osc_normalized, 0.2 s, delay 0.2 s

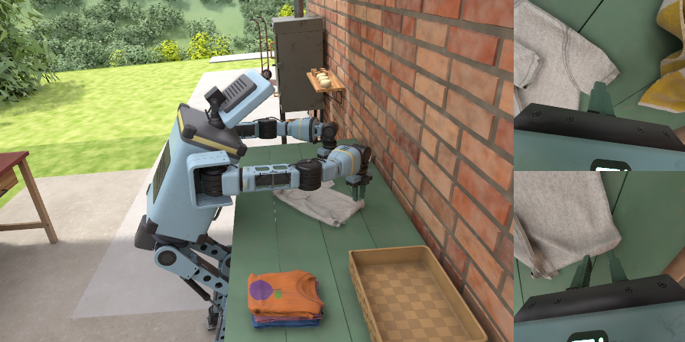R 679 -165 842, 1 -1 -100, 95 31 0, 30. L 656 117 845, -8 -3 -100, 94 33 -9, 0. Base. Camera -19 -1452 1717, 18 88 -45, 97 -24 -9

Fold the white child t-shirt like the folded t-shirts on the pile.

[0.000, 0.000, 0.000, 0.000, 0.000, 0.000, 0.45, 0.000, 0.000, 0.000, 0.000, 0.000, 0.000, 1.00, 0.018, 0.020, -0.005]
